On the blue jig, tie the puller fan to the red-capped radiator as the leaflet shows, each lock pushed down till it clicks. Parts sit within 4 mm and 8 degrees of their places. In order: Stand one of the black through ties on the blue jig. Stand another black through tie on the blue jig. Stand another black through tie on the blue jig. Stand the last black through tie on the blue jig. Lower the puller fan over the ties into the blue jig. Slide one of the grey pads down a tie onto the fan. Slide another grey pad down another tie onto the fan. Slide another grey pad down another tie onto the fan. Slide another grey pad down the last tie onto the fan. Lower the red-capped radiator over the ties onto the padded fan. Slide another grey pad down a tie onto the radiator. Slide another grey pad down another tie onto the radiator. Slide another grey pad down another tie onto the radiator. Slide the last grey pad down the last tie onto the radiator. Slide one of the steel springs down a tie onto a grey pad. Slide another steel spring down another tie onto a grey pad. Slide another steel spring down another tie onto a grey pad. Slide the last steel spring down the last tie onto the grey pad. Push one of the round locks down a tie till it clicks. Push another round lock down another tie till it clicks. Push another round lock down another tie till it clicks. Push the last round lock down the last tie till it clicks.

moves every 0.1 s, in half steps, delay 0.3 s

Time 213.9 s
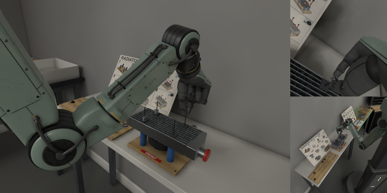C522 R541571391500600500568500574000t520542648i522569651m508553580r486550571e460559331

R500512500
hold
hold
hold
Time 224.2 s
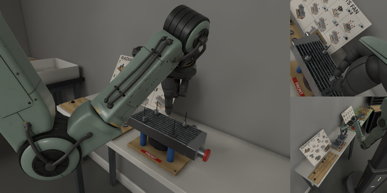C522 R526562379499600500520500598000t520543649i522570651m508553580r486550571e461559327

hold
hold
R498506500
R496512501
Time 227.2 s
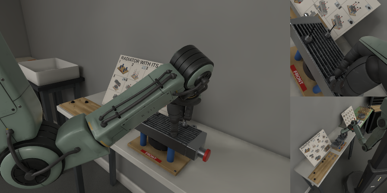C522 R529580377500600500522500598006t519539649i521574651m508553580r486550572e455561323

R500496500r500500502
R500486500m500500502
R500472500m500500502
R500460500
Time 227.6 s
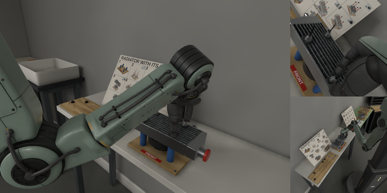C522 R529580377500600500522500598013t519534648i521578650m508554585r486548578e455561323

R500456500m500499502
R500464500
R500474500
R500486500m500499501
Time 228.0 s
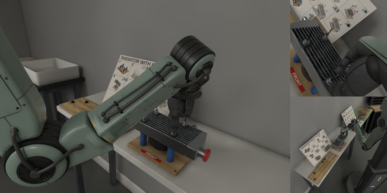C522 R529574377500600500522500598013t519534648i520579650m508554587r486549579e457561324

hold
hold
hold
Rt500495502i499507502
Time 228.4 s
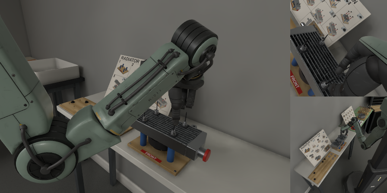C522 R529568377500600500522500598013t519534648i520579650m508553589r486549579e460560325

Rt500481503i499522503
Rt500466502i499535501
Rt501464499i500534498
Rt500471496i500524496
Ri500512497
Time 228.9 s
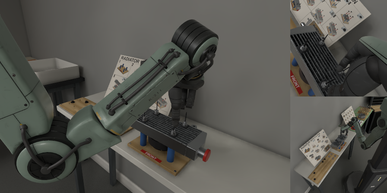C522 R529568377500600500522500598031t519522651i519594653m508552590r486549579e460560325

Rt500493498
hold
R498498500t500501501i500498501
R487490506t500505501i500496501
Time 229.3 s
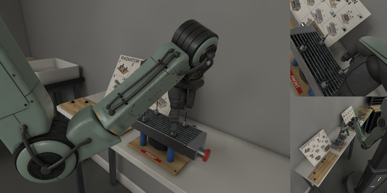C522 R529568377500600500522500598081t519488648i519624649m508552590r486549579e460560325

R474482515t500508501i500492501
R463488521500504500500t500511501i500491501
R454496527t500510501i500490500
R450500529500504500500t500506500i500490499
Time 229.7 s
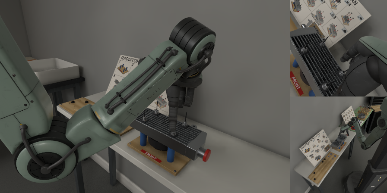C522 R528567378500600500522500598077t519490648i519620650m508552590r486549579e460560325

R453500531500506500500t500504499i500490500
R453500533500506502500t500503498i500491495
R455500534500506502500t500506499i500490489
R458500538502508500500t500508499i501490484
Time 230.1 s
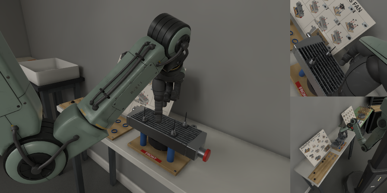C522 R518565384501600500526500597058t519502650i520606650m508552590r486549579e454561326

R461500542502508500500t500509495i502491485
R463504543500508500500t501510488i503492491
R465508545500508500500t502511483i502491497
R467512544502508500500t502510485i501494500
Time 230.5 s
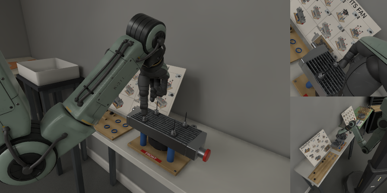C522 R508565392500600500531500595044t519509648i521592636m508552590r486549579e448562326

R469516542502508500500t501510491i500495500
R471522542500508500500t500510497i500496500
R471524542500508500500t500508499
R471526542502510502500t500506500
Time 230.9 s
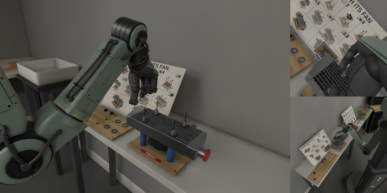C522 R500568402500600500537500593025t522523631i523582631m508552590r486549579e444563327

R473528541502510500500t501501500
R475530541502508500500t500501500
R474530539502508500500t500498499i500498499m500500499
R474532539502510500500t500501499i500497499m500500497r500500497
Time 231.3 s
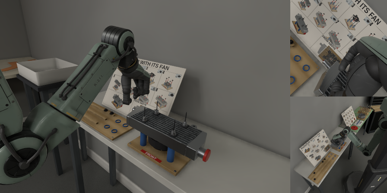C522 R494573411500600499544501590014t522533629i523579631m508552590r486549579e440563327

R474532539502510500500t500501500i500501500m500501500r500499500
R474530539500508500500i500501500m500500501
R475530541500508500500
R475532541502508500500m500500501
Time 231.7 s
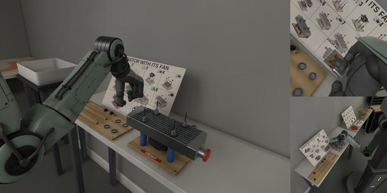C522 R488580421500600500550500586013t522533628i523577630m508552588r486549578e438563327

R474532539502508500500
R474530539502508500500
R475530541502508500500
R475530541500506500500
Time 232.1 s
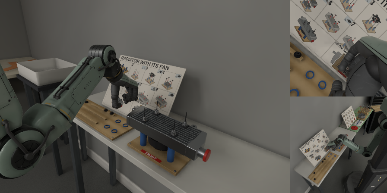C522 R482588429500600499556501583013t522534629i523579630m508552589r486548579e437563329

R474530539500506500500
R474530539502506500500
R474532539502506500500
R474530539502506500500
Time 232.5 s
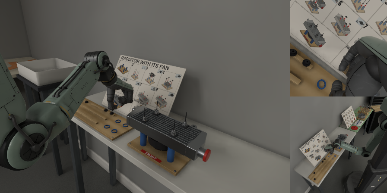C522 R477594439500600499560501580013t522534629i523579630m508552590r486548579e437563333

R474528539500506500500
R478528534
R483522528502502500500
R488512514
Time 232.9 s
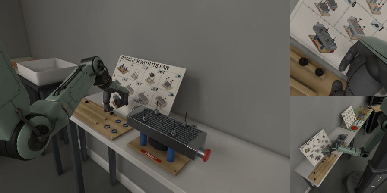C522 R471601448500600500564500577013t522534629i523579630m508552590r486548579e437562338

hold
R502498500
hold
hold
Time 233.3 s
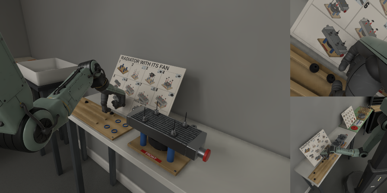C522 R467605453500600500565500576013t522534629i523579630m508552590r486548579e436561343

hold
R494512503
R491524508
R493526505
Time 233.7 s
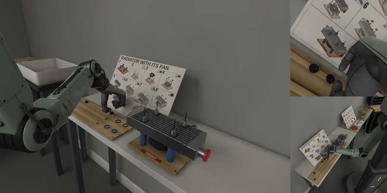C522 R468605453500600500565500576013t522534629i523579630m508552590r486548579e436561343

R498520502
R500510500
hold
hold
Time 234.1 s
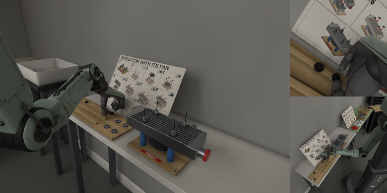C522 R466610454500600500565500576013t522534629i523579630m508552590r486548579e436560343

Rt500503500i500497500
Rt500505500i500495500
hold
Ri500495501
Ri500495501
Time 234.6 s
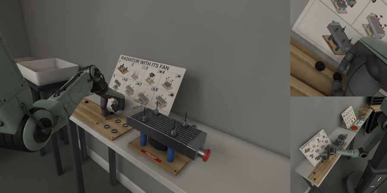C522 R467611454500600500565500576011t522535629i523577630m508552590r486548579e436561343

Rt500501500i501495500
Rt500499499i500499498
Rt501502498i501498498m500500496r500501497
R500502500r501500496
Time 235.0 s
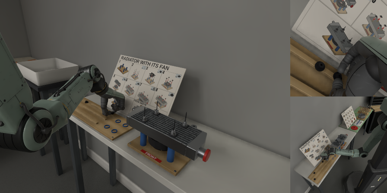C522 R467610454500600500565499576006t522538629i524572632m508552590r486548579e436561343

Rt501504498i501496499m500500496
Rm500500496r500500497
Rt500504499i500496499m500500496r500500497
Rm500500496r500500497
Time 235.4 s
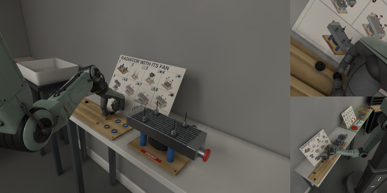C522 R467611454500600500565500576006t522537628i524572630m508553586r487548576e436561343

R500494498m500500496r500501497
R504480497
R516466487m500501497r500501498
R534456474r500501498
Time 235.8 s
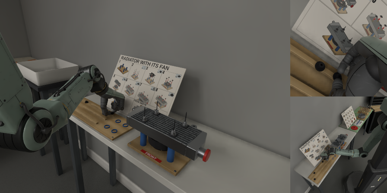C522 R467610454500600500565500576006t522537629i524572631m508553581r487548573e436560343

R549450459
R559446453
R564442450500502500500
R564442450
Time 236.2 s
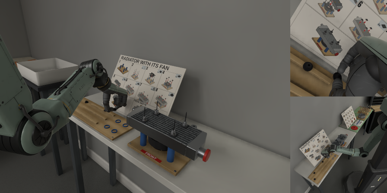C522 R472602450500600501565499576006t522537629i524572631m508554578r487550570e437561341

R564442448500502498500
R564442448
R564442450
R564444450500502500500
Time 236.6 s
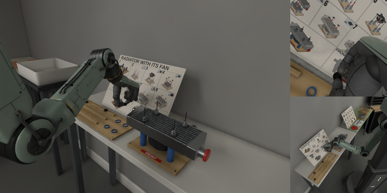C522 R486589438500600501566499575006t522537629i524572631m508554578r487550569e439562337

R564448448
R568452447500502498500
R570460447
R567470445
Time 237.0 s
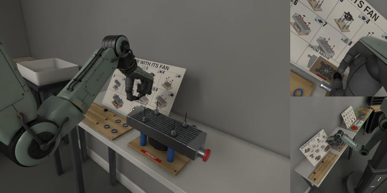C522 R500577427501600502567498574006t522537629i524572631m508554578r487550569e443562336

R559480453
R545490466
R527498479
hold
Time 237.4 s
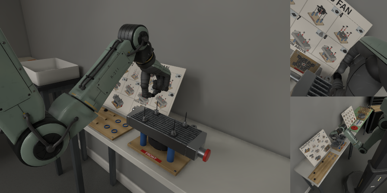C522 R515569415502600502567497574006t522537629i524572631m508554578r487550569e449561336

R502500498500502498500
hold
hold
hold
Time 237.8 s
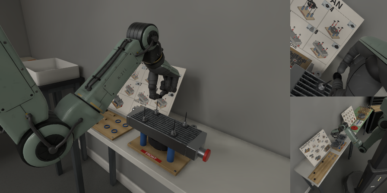C522 R520568411502600502567497574006t522537629i524572631m508554578r487550569e451560335

R494504501
R490508500502500498500
R492510499
R494510499
R498512498
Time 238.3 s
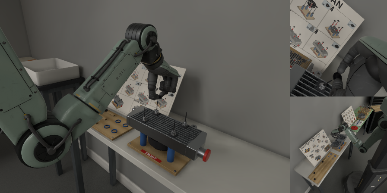C522 R519569411503600502568497573006t522537629i524572631m508554578r487550569e450561335

R500512500
R500510502
R500508500
hold
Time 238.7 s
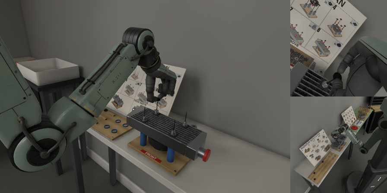C522 R518571411503600503568496573006t522537629i524572631m508554578r487550569e448561333

hold
hold
R500518500t501507497i501493496m500500501
R500534500t501511495i502490494r500501500
R500538500t501512495i502488494m500500499r500501499
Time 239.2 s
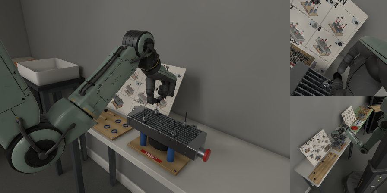C522 R518572411503600503568496573006t522537629i524572631m508554578r487550569e448562332

R500532500t501509497i502492496m500500498
R500524500t501505498i501495497r500501498
R498520500
R498520498t501506498i501494497
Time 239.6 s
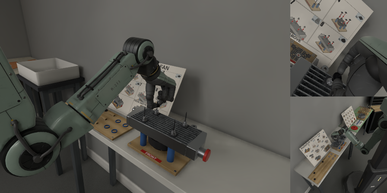C522 R518578411503600503568496573006t522537629i524571631m508554578r487551569e446562330

R500524498t501507497i501493497
R500524500t501508497i501491497
R500522500498500500500t501509497i502490496
Rt501511497i502489496
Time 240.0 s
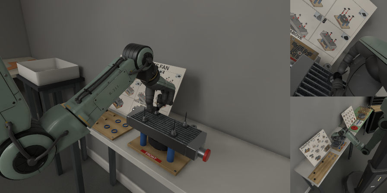C522 R518581411504600503568495573007t522537628i524572630m508554576r487552567e444562329

Rt501512496i502488495m500501499
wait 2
R500510500
R500502500
R500498500
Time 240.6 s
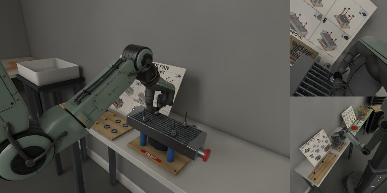C522 R518582411504600504568494573007t522537627i524573630m508554576r487552567e444563329

R500494500
hold
hold
Rt501509496i502491496
